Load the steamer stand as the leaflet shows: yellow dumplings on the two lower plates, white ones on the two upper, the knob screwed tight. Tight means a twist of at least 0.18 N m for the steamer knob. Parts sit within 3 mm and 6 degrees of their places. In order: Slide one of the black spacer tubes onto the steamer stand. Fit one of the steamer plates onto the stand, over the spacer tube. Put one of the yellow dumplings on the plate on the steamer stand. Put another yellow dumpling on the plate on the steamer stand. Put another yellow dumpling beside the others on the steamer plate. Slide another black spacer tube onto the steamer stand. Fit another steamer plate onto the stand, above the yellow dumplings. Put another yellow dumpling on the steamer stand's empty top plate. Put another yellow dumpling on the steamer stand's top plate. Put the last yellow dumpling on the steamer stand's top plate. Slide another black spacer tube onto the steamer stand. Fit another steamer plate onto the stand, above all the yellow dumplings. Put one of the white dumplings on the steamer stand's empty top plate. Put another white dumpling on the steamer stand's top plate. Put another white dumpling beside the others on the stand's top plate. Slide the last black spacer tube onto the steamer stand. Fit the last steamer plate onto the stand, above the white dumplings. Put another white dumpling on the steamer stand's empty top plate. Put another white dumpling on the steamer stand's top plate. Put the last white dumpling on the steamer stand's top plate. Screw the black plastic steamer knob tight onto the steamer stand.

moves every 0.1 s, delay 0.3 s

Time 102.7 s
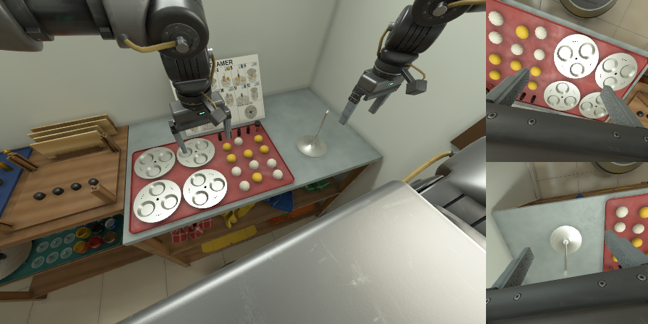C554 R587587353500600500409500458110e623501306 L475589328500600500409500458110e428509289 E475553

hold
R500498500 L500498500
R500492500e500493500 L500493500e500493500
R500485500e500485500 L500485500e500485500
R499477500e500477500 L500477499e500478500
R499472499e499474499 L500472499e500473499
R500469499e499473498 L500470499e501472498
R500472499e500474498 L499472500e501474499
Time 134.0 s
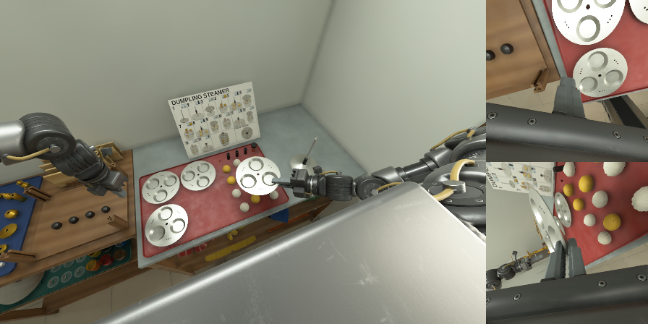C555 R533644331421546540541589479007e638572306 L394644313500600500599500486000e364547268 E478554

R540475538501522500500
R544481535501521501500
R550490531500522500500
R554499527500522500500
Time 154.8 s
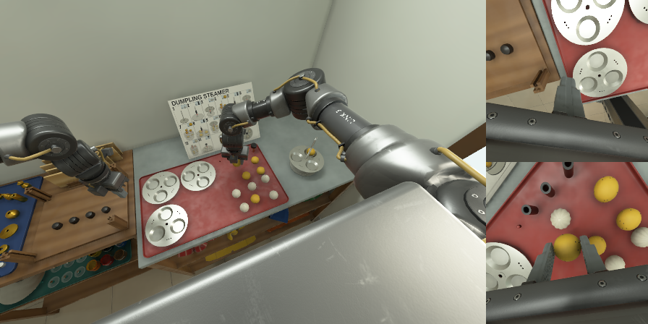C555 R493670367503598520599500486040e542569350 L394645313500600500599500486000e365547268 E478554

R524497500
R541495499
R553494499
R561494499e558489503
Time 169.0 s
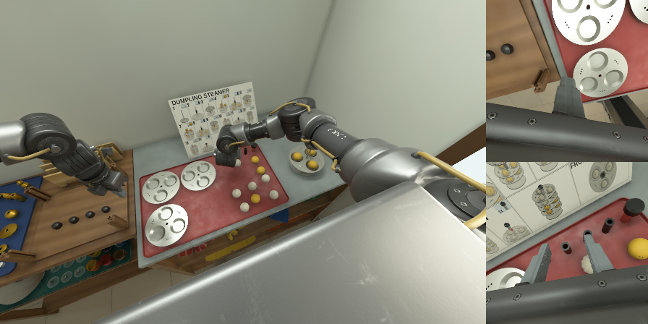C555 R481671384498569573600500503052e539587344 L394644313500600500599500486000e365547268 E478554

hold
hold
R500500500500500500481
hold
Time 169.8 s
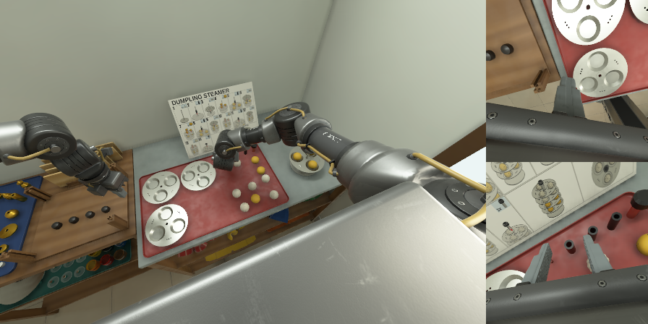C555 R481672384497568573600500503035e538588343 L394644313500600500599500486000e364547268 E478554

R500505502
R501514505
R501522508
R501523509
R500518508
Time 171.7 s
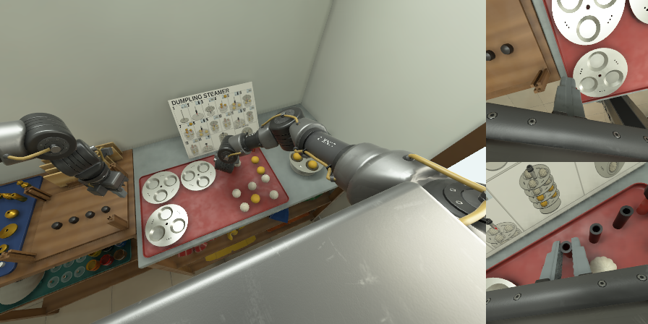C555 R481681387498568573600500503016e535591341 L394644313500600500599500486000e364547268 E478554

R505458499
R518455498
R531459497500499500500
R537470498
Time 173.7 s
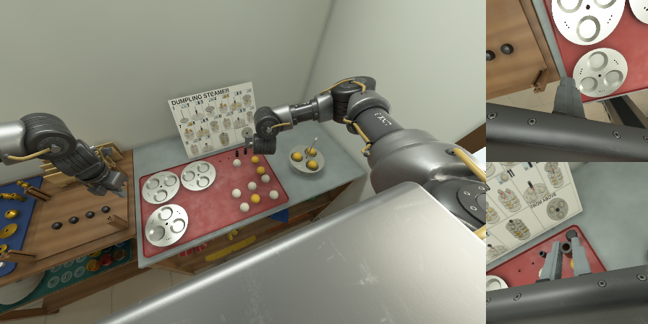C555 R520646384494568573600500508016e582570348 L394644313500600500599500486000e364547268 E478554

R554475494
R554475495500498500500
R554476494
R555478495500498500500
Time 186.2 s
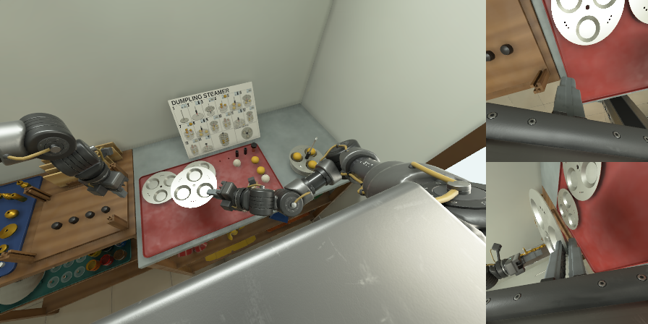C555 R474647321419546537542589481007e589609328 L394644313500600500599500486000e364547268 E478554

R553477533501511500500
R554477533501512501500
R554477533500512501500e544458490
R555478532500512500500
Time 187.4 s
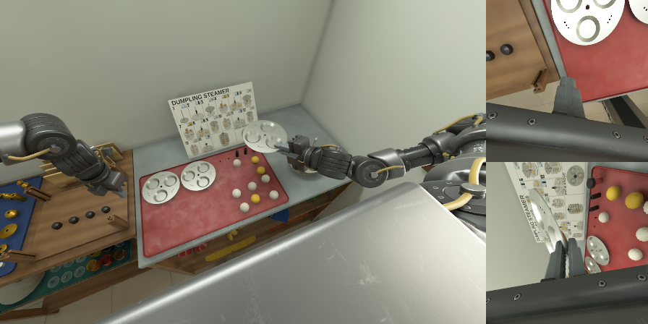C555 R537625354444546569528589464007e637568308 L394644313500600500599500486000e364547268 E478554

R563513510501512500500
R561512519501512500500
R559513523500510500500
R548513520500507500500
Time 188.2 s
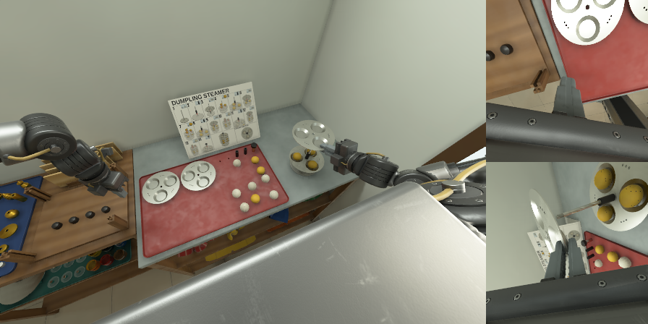C555 R582634361466546582517589458007e646556294 L394644313500600500599500486000e364547268 E478554

hold
hold
hold
hold
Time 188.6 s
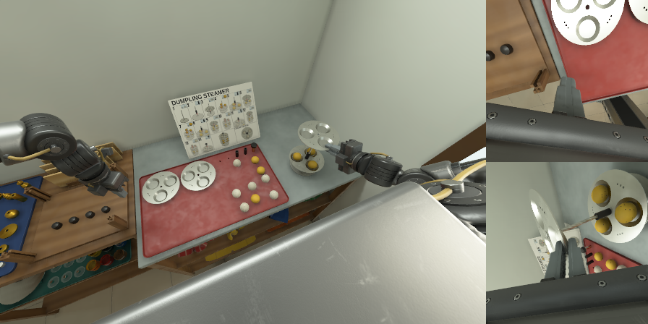C555 R585635362466546582517589457007e647556294 L394644313500600500599500486000e364547268 E478554

hold
L499500500
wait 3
R499500499499501500500
R499501499498501499500
R499504499
R500508499
R500510499
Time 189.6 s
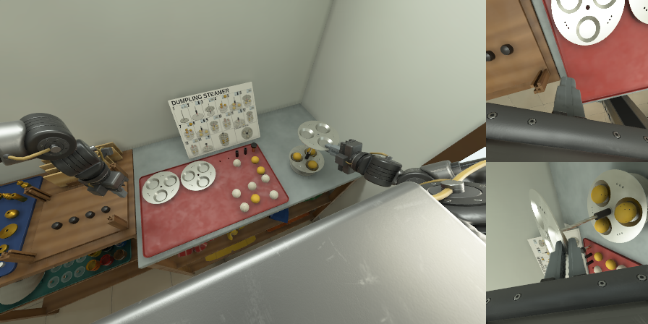C555 R584636362468548582517588456007e647556294 L394644313500600500599500486000e364547268 E478554

R500511500
R499518500
R500526500
R500535500
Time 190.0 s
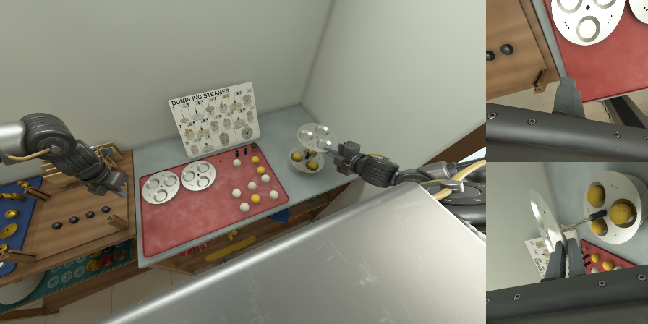C555 R584640362468548582517588455007e646558295 L394644313500600500599500486000e364547268 E478554

R500540500e485530521
R500543499e483532521
R499540500
R500532499
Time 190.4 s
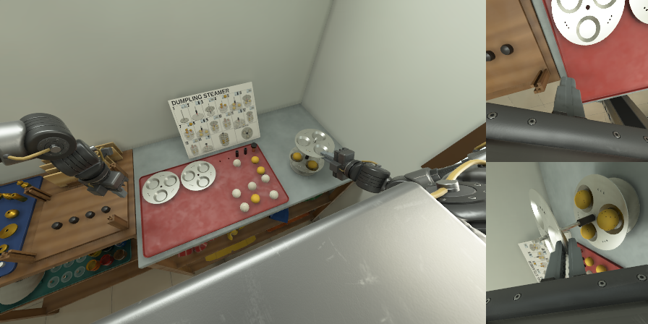C555 R584653362467548582517588455007e642567301 L394644313500600500599500486000e364547268 E478554

R499521500
R500510499
hold
hold
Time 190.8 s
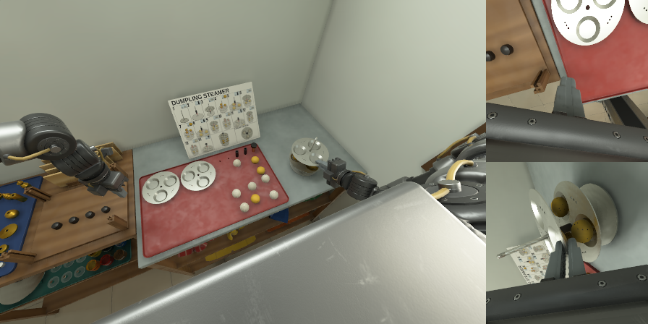C555 R584665362468548582517588455007e637577306 L394644313500600500599500486000e364547268 E478554

hold
R499500500500500500515
R499500500500500500512
hold
hold
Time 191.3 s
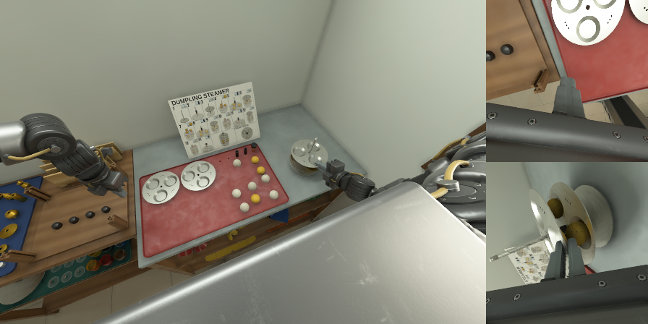C555 R584665362468548582517588455016e636578306 L394644313500600500599500486000e364547268 E478554

R501499498
R504494491
R508488482
R510480475 L500499499
R507475472499499499500
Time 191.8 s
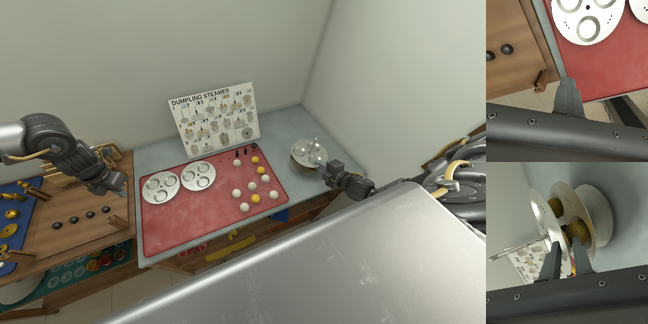C555 R584664361468548582517588455019e637577305 L394644313500600500599500486000e364547268 E478554

R490482475495498495500
R470493479490497491500
R455503484487496488500
R451508485485495487500
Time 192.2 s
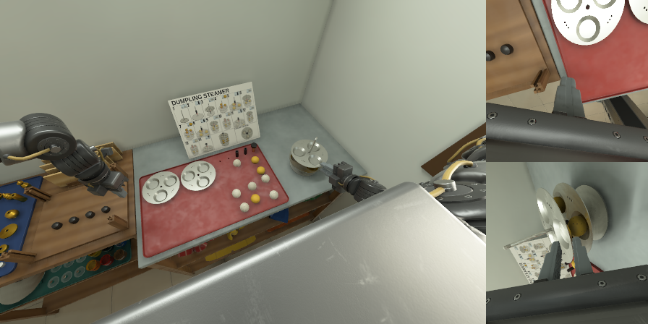C555 R587657352468549581519587454019e641570301 L394644313500600500599500486000e364547268 E478554

R451511485485495486500
R452511485485495487500e480512528
R460508487488496489500e479508529
R468506490490496491500e479502529
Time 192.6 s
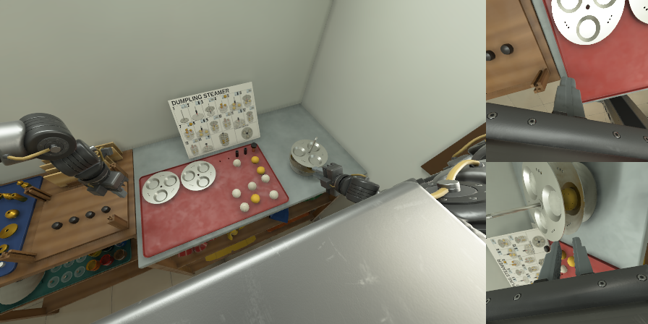C555 R571659346473567569534574442019e638573305 L394644313500600500599500486000e364547268 E478554

R472506490491497492500e475496534
R474506491491497493500e465491543
R477505491492498493500e452487553
R480506492492498493500e437485559
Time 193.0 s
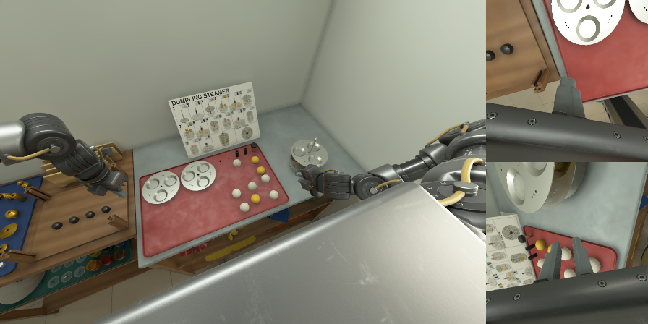C555 R555662341481581556548557434019e630575317 L394644313500600500599500486000e364547268 E478554

R482506493493499493500e423486560
R483505494493499493500e416488552
R476507492490498491500e403493545
R466509489487497488500e394496536
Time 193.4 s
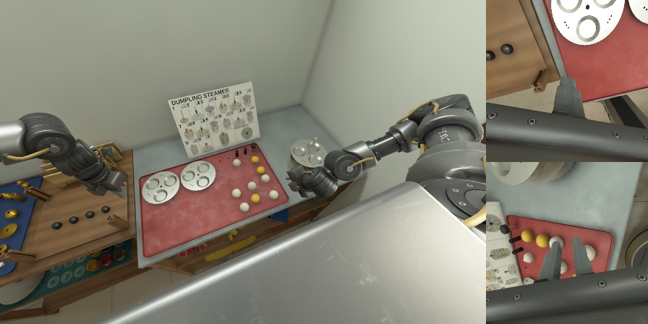C555 R546663338486587548554547431019e609571336 L394644313500600500599500486000e364547268 E478554

R457509487485497485500e391496526
R454508486485497484500e402491515
R454511484485497484500e414494505
R455514484485496485500e427499498
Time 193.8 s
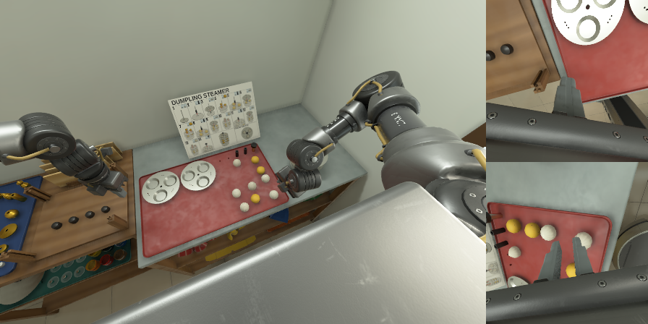C555 R534666334495594535563530428019e573569350 L394644313500600500599500486000e364546268 E478554

R465518486488497489500
R478521491492498493500
R490518495
hold
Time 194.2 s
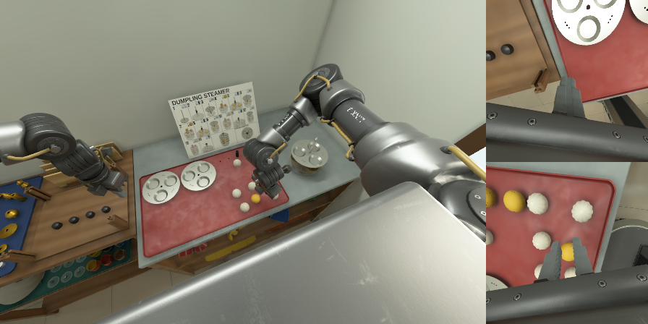C555 R519670329511597520569507428019e546568350 L394644313500600500599500486000e365547268 E478554

hold
R500500500
hold
R500500500500500500533
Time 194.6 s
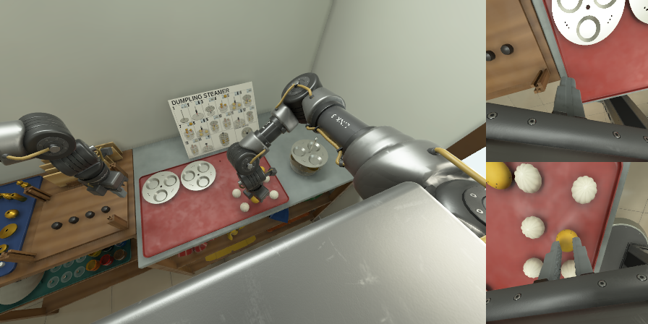C555 R515675327515598515570500429019e542572349 L394644313500600500599500486000e364546268 E478554

hold
hold
hold
hold
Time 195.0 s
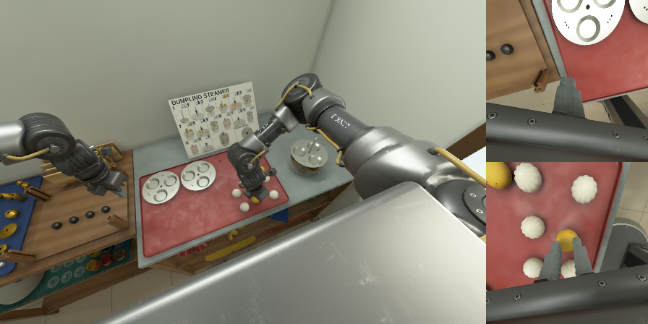C555 R515675328515598515570500429027e542572349 L394644313500600500599500486000e364546268 E478554

hold
R500503500
R500511501 L500500500
R500519501
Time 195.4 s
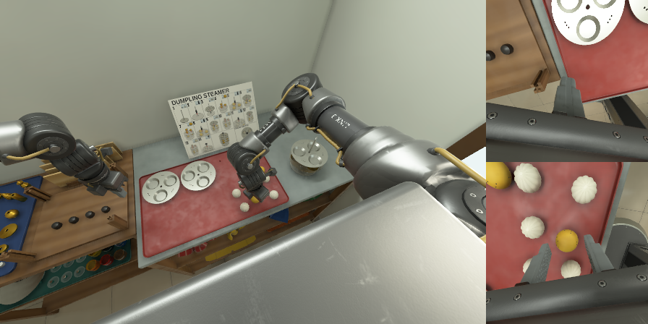C555 R515675328515598515570500429052e542572349 L394644313500600500599500486000e364546268 E478554

R500523502
R499520501
R500512501
R500504500
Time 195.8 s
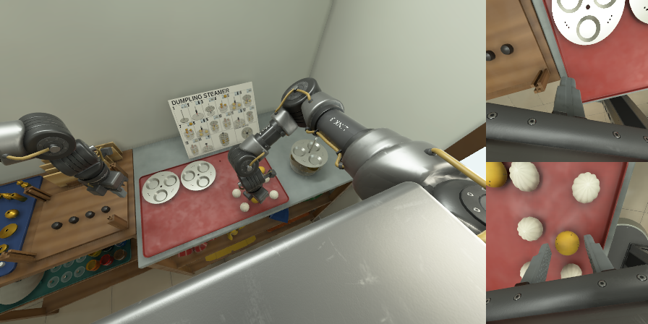C555 R515681328515598515570500429052e542576348 L394644313500600500599500486000e364546268 E478554

hold
hold
R500500500500500500484
hold
hold
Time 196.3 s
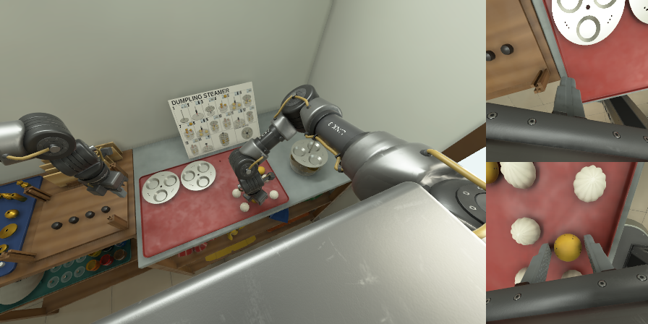C555 R515684328515598515570500429052e542579347 L394644313500600500599500486000e364547268 E478554

hold
R500496499
R500485499500500500494
R502472502e501477506
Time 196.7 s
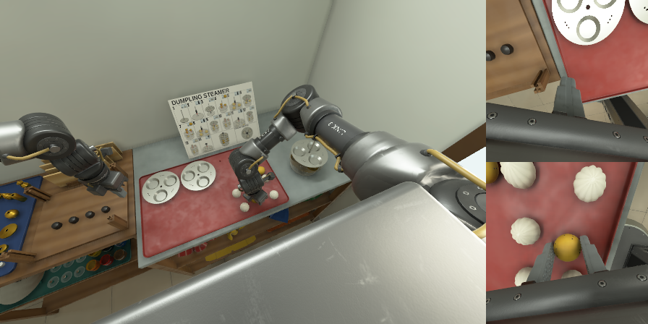C555 R515684328515598515570500429040e542579347 L394644313500600500599500486000e364546268 E478554

R509461509500501500500e511465510
R516460516
R521470519499502500500
R520484518
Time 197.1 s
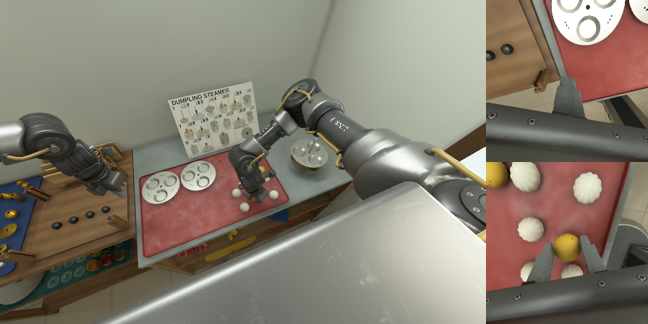C555 R517673330515598515570501428040e544572349 L394644313500600500599500486000e365547268 E478554

R513494511
hold
hold
hold
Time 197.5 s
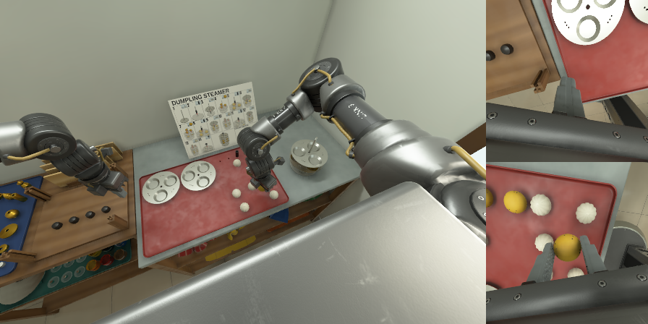C555 R522667336515598514569500427040e553564352 L394644313500600500599500486000e364547268 E478554

R507497507
R517493516500501500500
R529488528500502500500
R536485534500503500500
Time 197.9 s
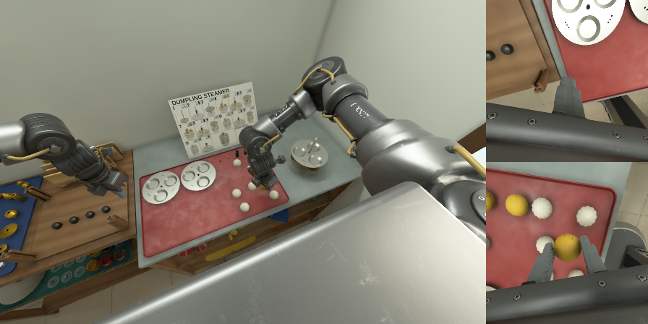C555 R524667337515598514569500427040e555563352 L394644313500600500599500486000e365547268 E478554

R541484538500503500500e549480496
R541483539501503500500e549480494
R542482539501503500500e546479493
R541483539500503500500e544485490
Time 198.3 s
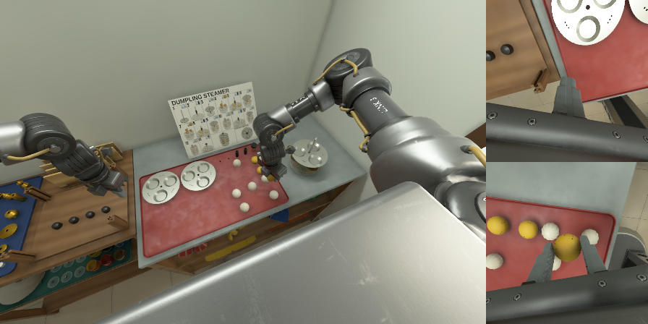C555 R537662350516598513566500425040e570557352 L394644313500600500599500486000e364547268 E478554

R542482540500503500500e544492488
R542483540500503500500e540497487
R542484539501503500500e532495488
R540489538501503500500
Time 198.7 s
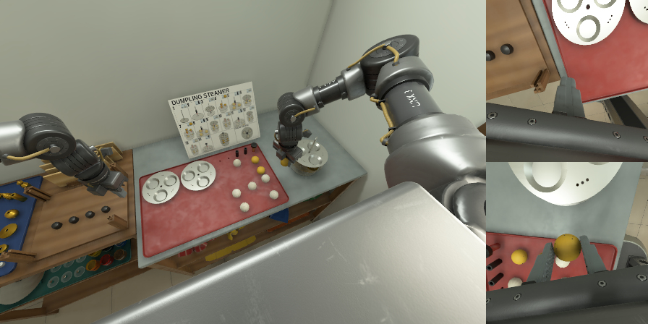C555 R553655365516598513563500422040e588551348 L394644313500600500599500486000e364547268 E478554

R530506528
R519525517
R507530507500501499500e497523501
R501522503e498521500
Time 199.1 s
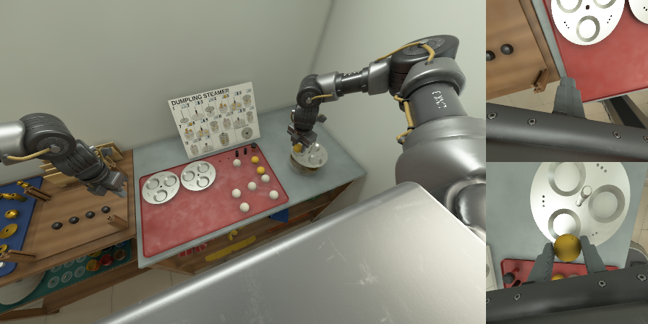C555 R565652377516598513560500420040e598550344 L394644313500600500599500486000e364547268 E478554

R499511500e499512500
hold
hold
hold
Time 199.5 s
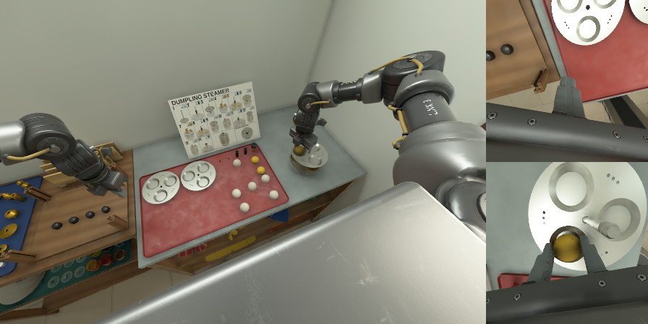C555 R568662379517598512560500420040e598558344 L394645313500600500599500486000e364547268 E478554

hold
R500500500500500500514
R500500500500500500512
hold
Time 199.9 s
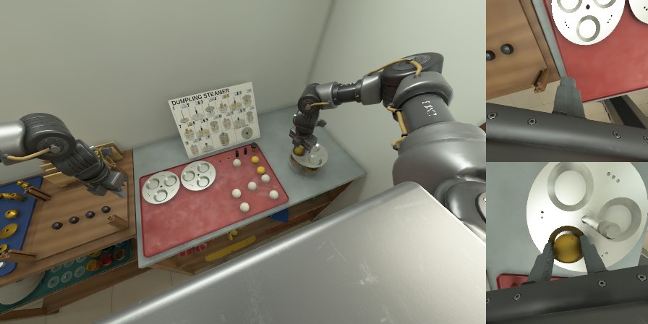C555 R567661379517598513560500420040e598557344 L394644313500600500599500486000e364547268 E478554

hold
R500493500
R500481500
R489478501498497502500
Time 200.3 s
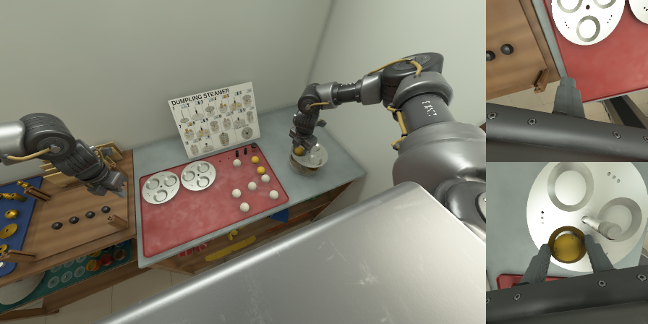C555 R567661379517598513560500420052e597557344 L394644313500600500599500486000e364547268 E478554

R471486501495492505500
R455501501492487506500
R447511502490485507500
R444517502490484508500
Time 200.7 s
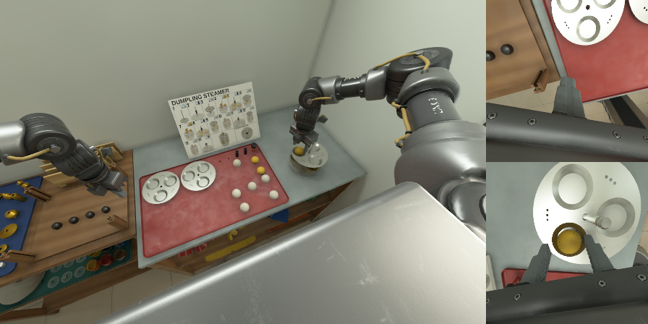C555 R563655379514598511563500422052e597554345 L394644313500600500599500486000e364547268 E478554

R445518502490484508500e457513512
R445518501490484508500e454513509
R446517501490484508500e448513509
R447519501490485508500e448519504
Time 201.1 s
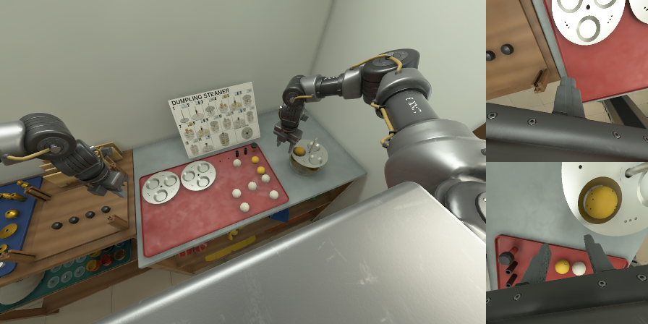C555 R543660379503600499578497437052e583558349 L394644313500600500599500486000e365547268 E478554

R448523502491486508500e443523502
R458525501493489507500
R472525501496492505500
R488520500498496502500
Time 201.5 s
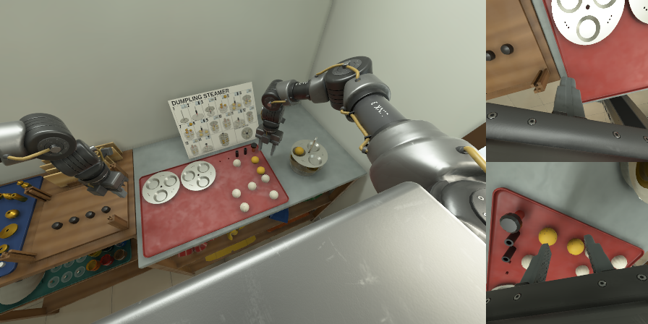C555 R521669380494599484590498456052e562565352 L394644313500600500599500486000e364547268 E478554

hold
hold
hold
R500500500
